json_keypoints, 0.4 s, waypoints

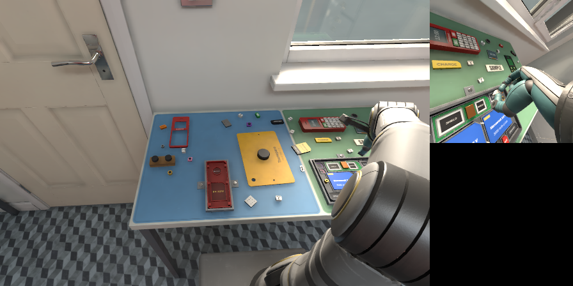R 377 -294 864, 0 0 -100, 52 -85 0, 3, tips 15 27 91, 16 47 92, 5 37 54. Base. Head -3 48. Camera 18 154 1325, 67 -4 -74, -5 -100 0
{"arm": {"points": [376.6, -293.5, 984.1, 370.7, -284.0, 864.1, 382.6, -303.4, 864.2], "thumb": [14.9, 26.7, 90.5], "index": [15.6, 47.0, 91.8], "middle": [5.0, 37.3, 54.1]}, "base": [0.0, 0.0, 0.000], "head": [-0.053, 0.839]}

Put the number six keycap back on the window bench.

{"arm": {"points": [332.5, -156.9, 971.4, 329.5, -147.8, 851.4, 335.9, -167.0, 851.5], "thumb": [15.4, 31.0, 88.6], "index": [16.3, 42.8, 89.4], "middle": [5.0, 37.3, 54.0]}, "head": [-0.056, 0.839]}
